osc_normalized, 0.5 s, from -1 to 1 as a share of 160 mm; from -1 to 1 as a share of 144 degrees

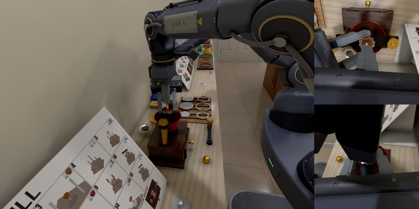R 516 36 973, -17 81 -56, 98 21 0, 37. L 516 39 1012, 0 0 -100, 5 100 0, 0. Base. Camera 394 531 1285, 26 -83 -50, -96 -25 -9

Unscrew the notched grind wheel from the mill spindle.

[-0.002, 0.000, 0.001, 0.000, 0.000, 0.000, 0.04, 0.001, -0.003, 0.019, 0.001, 0.001, -0.001, 0.13, 0.000, 0.000, 0.000]
